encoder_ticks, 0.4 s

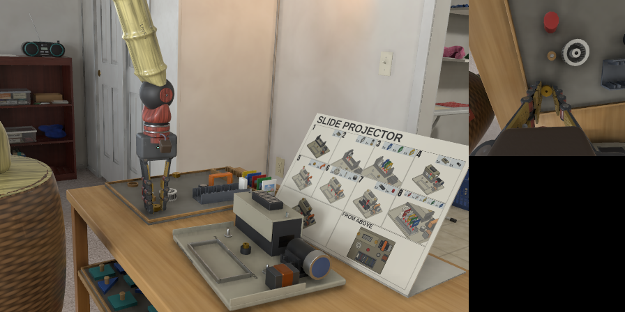R joints -1 10 43 108 0 19 -74, 451 9 28, -1 0 -100, 97 -25 -1, 23. Torso joints 273. Base. Camera -126 -936 435, 64 73 -24, 76 -65 5
2034,2166,2537,3272,2045,2268,1204,23,273,0,0,2048

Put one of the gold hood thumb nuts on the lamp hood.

2085,2150,2505,3263,2041,2324,1057,0,273,0,0,2048
